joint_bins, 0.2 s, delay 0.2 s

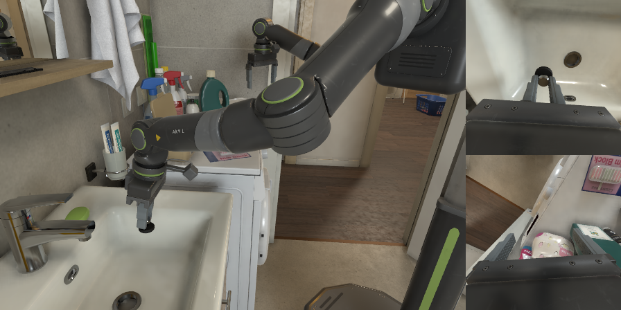R joints 63 -13 53 -4 -113 31, 643 -5 1106, 3 -8 -100, 15 99 -7, 110. L joints -8 61 75 58 -65 29, 359 663 904, 14 13 -98, -69 73 0, 20. Torso joints 865. Camera -176 875 1305, 68 -61 -40, -66 -75 2

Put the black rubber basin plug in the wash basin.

128 128 128 128 128 128 255 141 113 93 122 139 105 28 128
